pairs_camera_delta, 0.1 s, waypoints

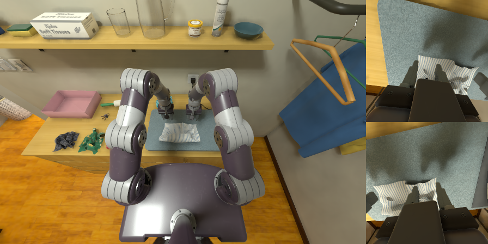R 67 -26 841, 0 54 84, 100 0 0, 44. L -105 -30 844, 1 54 84, 100 0 -1, 44. Base. Head 0 57. Camera 1685, 0 -54 -84

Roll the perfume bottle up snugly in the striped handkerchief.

R: position x=+1 y=+19 z=+27 rotation rx=-0.3 ry=-0.1 rz=+0.0 | L: position x=+0 y=+17 z=+27 rotation rx=+0.1 ry=+0.1 rz=+0.2 | base forward=+0 left=-1 turn_left=+0.0 | head pan=+0.1 tilt=-0.2
